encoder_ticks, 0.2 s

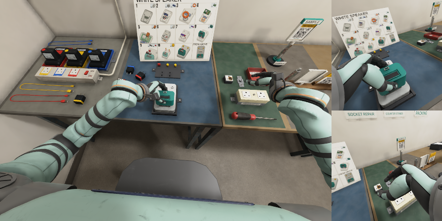R joints 8 52 -2 132 42 -77 127, 495 -301 162, 59 53 -61, 67 -74 0, 17, tips 13 19 104, 13 60 105, 5 36 62. L joints 29 30 -33 127 52 -88 95, 435 34 95, -1 -56 -83, -100 2 -1, 42, tips 13 -12 104, 18 -67 105, 4 -67 105. Torso joints 233. Base. Head 4 54. Camera 133 3 539, 47 4 -88, 7 -100 -1
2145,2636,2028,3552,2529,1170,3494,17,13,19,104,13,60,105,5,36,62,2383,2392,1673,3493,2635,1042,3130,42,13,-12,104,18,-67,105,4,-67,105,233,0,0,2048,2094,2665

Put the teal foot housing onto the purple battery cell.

2144,2636,2028,3552,2529,1170,3493,17,13,19,104,13,60,105,5,36,62,2379,2390,1670,3488,2627,1050,3125,27,15,-37,98,17,-51,102,3,-57,103,233,0,0,2048,2095,2665
